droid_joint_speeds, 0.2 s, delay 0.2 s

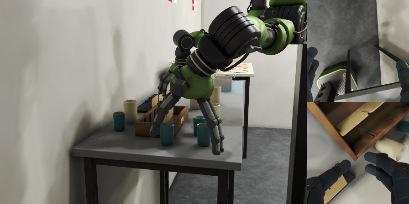R joints -19 -7 99 -16 -93 -27, 477 -104 100, 50 25 -83, 50 70 51, 23, tips 0 -21 145, 12 19 147, -12 19 147. L joints 57 12 82 45 -84 94, 426 589 137, 13 5 -99, 89 -44 10, 126, tips 0 75 145, 12 -74 147, -12 -74 147. Torso joints 832. Base. Camera 452 1235 355, 6 -98 -21, -100 -5 -2

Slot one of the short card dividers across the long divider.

[0.62, -0.04, 0.03, 0.77, -0.09, 0.84, 0.82, 0.000, 0.000, 0.000, 0.000, 0.000, 0.000, 0.000, 0.000, 0.000, 0.00, 0.00, 0.00, 0.00, 0.00, 0.00, 0.00, 0.000, 0.000, 0.000, 0.000, 0.000, 0.000, 0.000, 0.000, 0.000, 0.000, 0.000, 0.000, 0.00]
